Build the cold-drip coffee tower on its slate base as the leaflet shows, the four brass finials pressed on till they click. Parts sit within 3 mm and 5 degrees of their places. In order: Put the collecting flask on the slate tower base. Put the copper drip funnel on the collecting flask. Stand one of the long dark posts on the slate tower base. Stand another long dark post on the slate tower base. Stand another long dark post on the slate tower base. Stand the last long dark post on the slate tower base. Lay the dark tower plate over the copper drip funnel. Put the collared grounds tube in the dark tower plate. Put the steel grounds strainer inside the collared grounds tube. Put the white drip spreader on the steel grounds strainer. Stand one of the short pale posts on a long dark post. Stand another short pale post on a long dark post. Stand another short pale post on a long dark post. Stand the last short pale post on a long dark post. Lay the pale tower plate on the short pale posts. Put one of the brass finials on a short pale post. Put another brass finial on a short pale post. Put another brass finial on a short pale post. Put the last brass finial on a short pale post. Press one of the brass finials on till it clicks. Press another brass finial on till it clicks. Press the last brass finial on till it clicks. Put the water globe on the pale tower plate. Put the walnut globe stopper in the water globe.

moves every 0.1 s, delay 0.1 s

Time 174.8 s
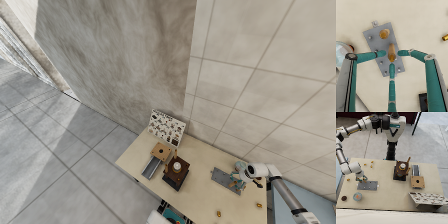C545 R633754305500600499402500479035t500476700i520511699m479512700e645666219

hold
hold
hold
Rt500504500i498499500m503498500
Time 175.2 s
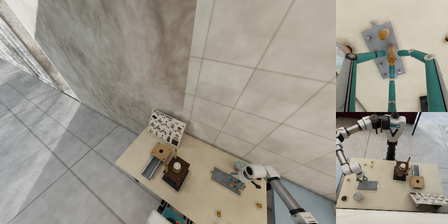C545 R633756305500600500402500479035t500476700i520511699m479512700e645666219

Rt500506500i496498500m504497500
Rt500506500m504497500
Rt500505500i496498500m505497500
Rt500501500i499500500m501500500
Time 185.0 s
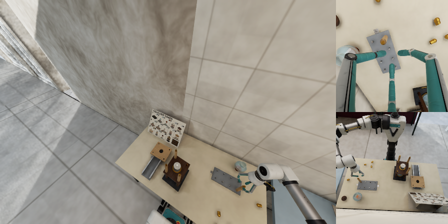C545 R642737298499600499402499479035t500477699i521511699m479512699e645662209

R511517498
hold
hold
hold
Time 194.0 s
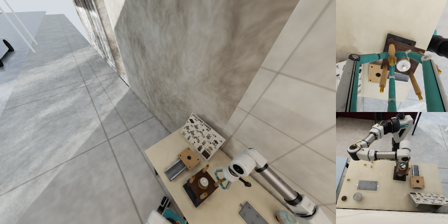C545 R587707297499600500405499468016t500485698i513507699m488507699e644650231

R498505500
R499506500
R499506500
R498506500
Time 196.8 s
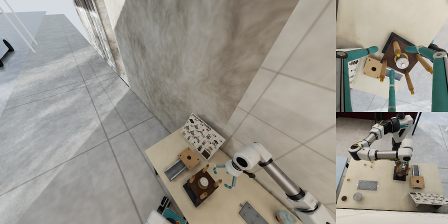C545 R591700305498600500421499439087t500449699i543525700m457525700e643649236

R528536546501460499500m496502500e497516516
R527538546501460499500
R523539546501460499500
R519539545501461499500
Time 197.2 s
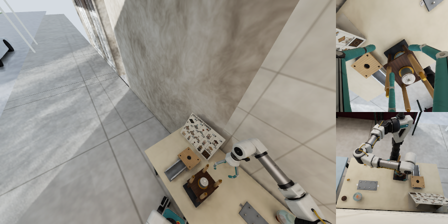C545 R601714321499600499458498409094t500447699i546527700m453527700e641654243

R510539543502460499500
R503539540502460499500
R494539537502460500500
R486539534501460500500
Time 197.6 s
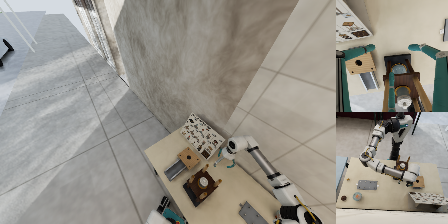C545 R603728335499600499504499400095t500447699i546527700m453527700e636661253

R477539532501460499500
R469539529501460499500
R461539527502461500500
R454539524501461500500
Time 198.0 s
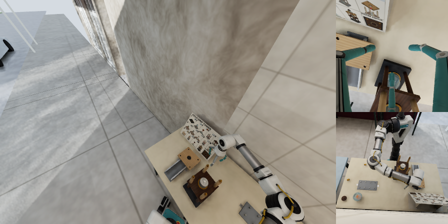C545 R594742345500600499550499413095t500447699i546527700m453527700e630667265

R450539523501461500500
R447539522501461500500
R448538521501461500500
R451538519501462500500
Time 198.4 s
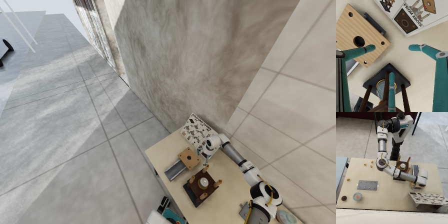C545 R577756353500600499584499445095t500447699i546527700m453527700e620674276

R463536514501469500500
R477531508501478500500
R489520503501488500500
R496509500
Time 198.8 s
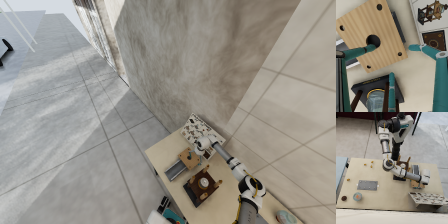C545 R568768357500600499596499473095t500447699i546527700m453527700e613679282

hold
hold
hold
R500506500501501500500
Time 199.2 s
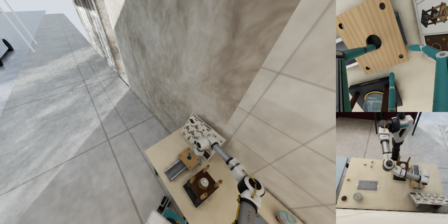C545 R568768357500600500597500475095t500447699i546527700m453527700e613680282

R501513501
R501518500
R500517500
R498512500
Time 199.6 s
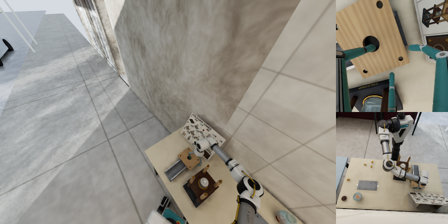C545 R569774357500600500596500474095t500447699i546527700m453527700e612682281

hold
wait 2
R499498499
hold
hold
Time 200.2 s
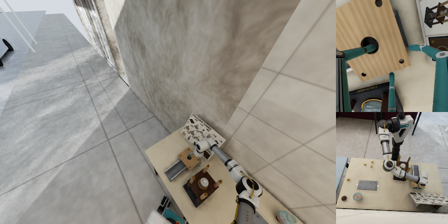C545 R568776357500600500596500474095t500447699i546527700m453527700e612683281

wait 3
Rt500506500i495497500m505497500
Rt500511500i491494500m510495500
Rt500511500i490494500m510494500
Ri493495499m507496499
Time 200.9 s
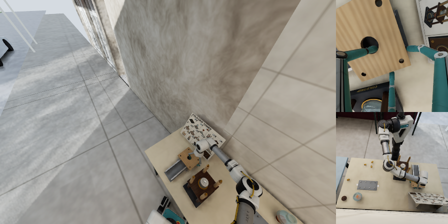C545 R568776357500600500596500474079t500455700i540523700m460523700e612683281

Rt500514498i483490497m517490497
Rt500523495i472484493m528483493
R499491499500502500500t500525495i470482493m530482493
R499479499500506500500
R499461500500511500500t500522496i471481493m529481493
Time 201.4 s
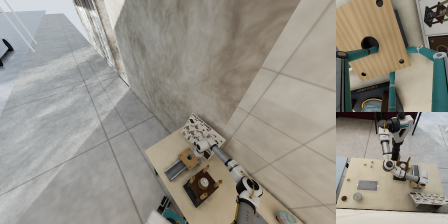C545 R568774357500600500596500471075t500457699i538523699m462523699e612682281

R499445500500517500500m528481493
R497434500500522501500i472481493m528482493
R494430500500526501500
R487431501500527500500
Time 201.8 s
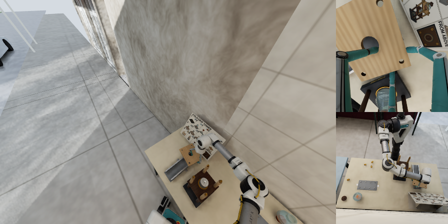C545 R568754357500600501586500450075t500457699i538523699m462523699e615673281

R480432502499527500500
R472435503499527500500
R467437503500527500500e486468514
R463439503500526500500
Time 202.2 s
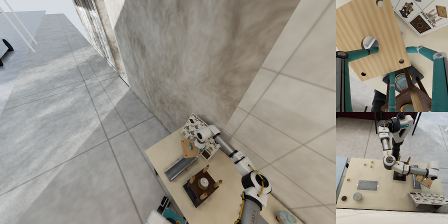C545 R560732358500600500565500424075t500457699i538523699m462523699e611662286

R460441503500526500500i473481493m527482493
R457443504500526500500
R456444504500526500500
R456444504500525500500
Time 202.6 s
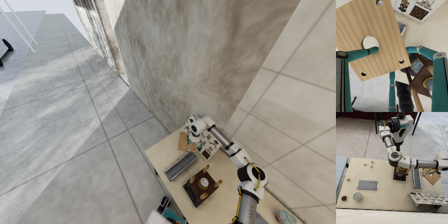C545 R546712359500600500539500408075t500457699i538523699m462523699e603651292

R456445504500525500500
R460450504500523500500
R466458503500519500500
R477471501500513500500e481479505
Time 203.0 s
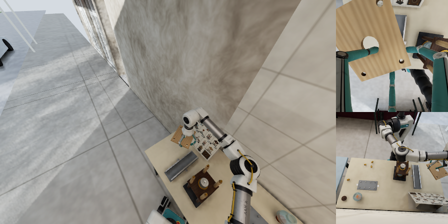C545 R533695361500600499512499401075t500457699i538523699m462523699e592642297

R487483500501507500500e491486501
R495493500501503500500i473480493e497494500
R498497499
hold
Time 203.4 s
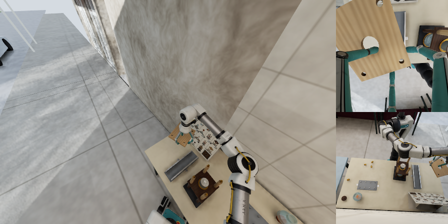C546 R530691361500600499505499400075t500457699i538522699m462523699e589637297

hold
B497499497
B488495488
B476491474
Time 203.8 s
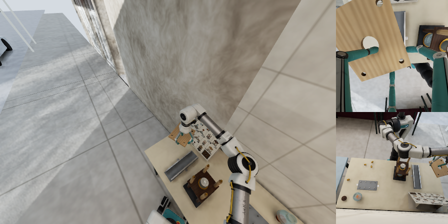C546 R531691360500600499506499400075t500456699i538522699m463522699e590637295

Rt500523496i472480493m527481494 B464486461
B453483451
B445480444
B441479439
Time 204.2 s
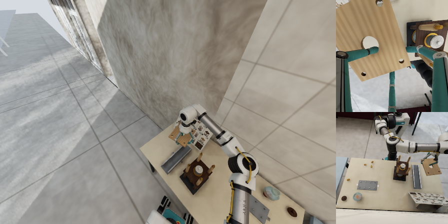C546 R531691360500600499506499400075t500456699i538522699m462522699e590637295

B441480438
B443481440
B449483446
B457485455
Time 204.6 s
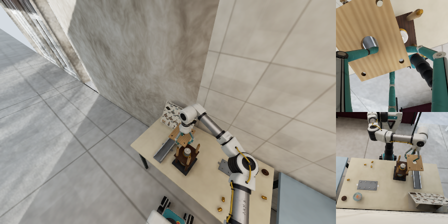C545 R530691361500600500506500400075t500456699i538522699m462522699e588637299

R496499503 B468489466
B480493479
hold
hold
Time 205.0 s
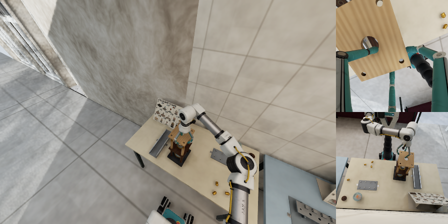C545 R529691362500600500506500400075t500456699i538522699m462522699e586637300

hold
hold
hold
hold
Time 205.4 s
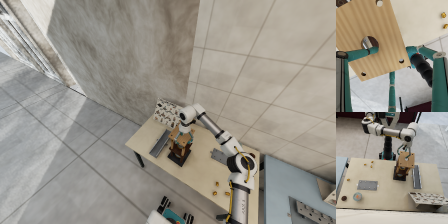C545 R530691361500600499506499400075t500456699i538522699m462522699e589637297

hold
hold
hold
R500500496
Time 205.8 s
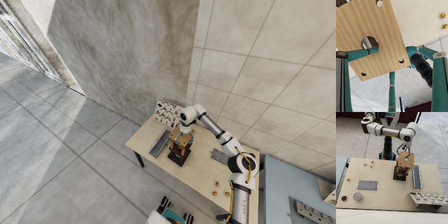C546 R530691361500600500506500400075t500456699i538522699m462522699e589637297

R501502494501501499500i473479493m526480494
R501508495
R499513497
R498517499
